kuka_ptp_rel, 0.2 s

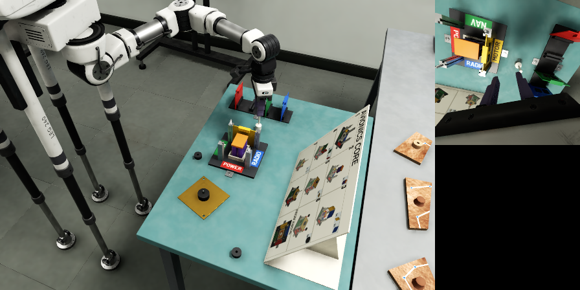R joints -70 94 85 100 85 94 123, 726 172 133, 0 0 -100, -45 90 0, 36. Torso joints 618. Base. Camera 915 -693 884, -25 64 -73, 93 36 -1

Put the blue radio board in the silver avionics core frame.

PTP_REL {A1 0.61, A2 -1.33, A3 0.68, A4 -8.02, A5 1.86, A6 0.00, A7 -11.55}
SET_torso({t1 10.5})
